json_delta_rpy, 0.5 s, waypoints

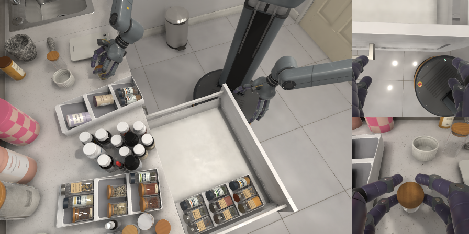R 598 -632 966, 59 -52 -62, -66 -75 0, 22, tips 22 -22 174, 22 19 173, -22 29 176, -22 -30 176. L 399 99 844, 24 -24 -94, -70 -71 0, 151, tips 22 88 176, 22 -88 176, -22 -88 176, -22 88 176. Camera 1009 -23 1755, -39 -18 -90, -42 91 0

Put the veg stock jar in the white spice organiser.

{"right": {"position": {"x": 2.9, "y": 1.5, "z": 55.4}, "rotation": {"roll": 1.8, "pitch": 2.1, "yaw": 0.3}, "grip": 0.07, "thumb": {"thumb_x": 0.0, "thumb_y": 5.1, "thumb_z": -2.1}, "index": {"index_x": 0.0, "index_y": -5.5, "index_z": -2.1}, "middle": {"middle_x": 0.0, "middle_y": -18.3, "middle_z": -5.7}, "ring": {"ring_x": 0.0, "ring_y": 18.4, "ring_z": -5.8}}, "left": {"position": {"x": -0.1, "y": 0.2, "z": 0.0}}}
